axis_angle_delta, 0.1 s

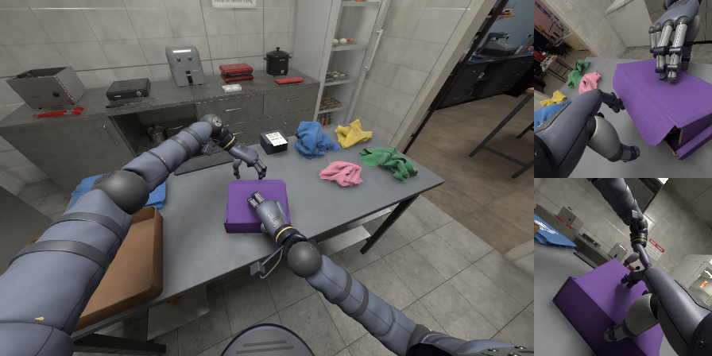R 465 3 932, 59 27 -76, 69 32 65, 88, tips 15 -5 125, 24 99 125, 7 97 125, -10 41 66, -22 39 59. L 622 29 950, -5 -4 -100, 20 98 -5, 72, tips 15 -3 124, 22 -89 126, 6 -91 125, -10 -40 66, -22 -39 59. Base. Camera 131 -5 1418, 72 -5 -70, -7 -100 0

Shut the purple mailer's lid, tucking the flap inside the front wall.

right position: 0.2 0.0 -0.3; rotation: -0.35 0.94 -0.04 0.7; gripper: 8.8; thumb: -0.1 0.1 0.0; index: 0.0 -0.1 0.0; middle: 0.0 0.2 0.1; ring: 0.0 0.0 0.0; little: 0.0 0.0 0.0
left position: -1.1 0.0 -1.3; rotation: -0.07 0.99 -0.14 3.6; gripper: 7.3; thumb: 0.0 0.0 0.0; index: 0.2 -0.1 0.0; ring: 0.0 -0.1 0.0; little: 0.0 0.0 0.0
base: 0.0 0.0 0.0
